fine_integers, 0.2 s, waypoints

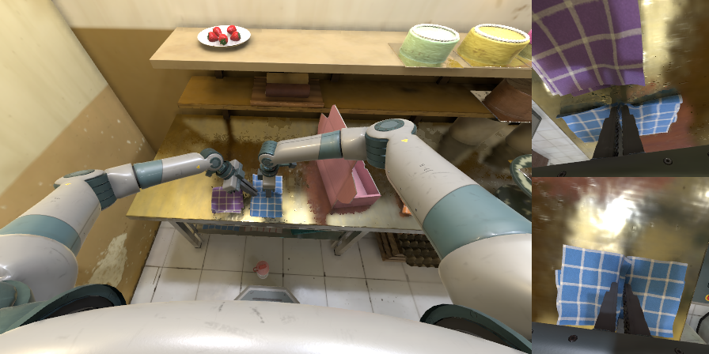R 573 15 14, 0 1 -100, -100 -1 0, 11. L 571 79 18, 1 -55 -84, 100 1 0, 7. Base. Head 3 54. Camera 129 5 761, 58 3 -81, 5 -100 0
57285,1475,1380,-22307,22018,78,1050,57140,7910,1797,18770,19035,-5581,660,0,0,0,499,9482

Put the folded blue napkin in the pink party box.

57309,1160,1279,-22291,22048,54,551,57155,7786,1592,18788,19080,-5551,745,-7,-13,1,496,9482
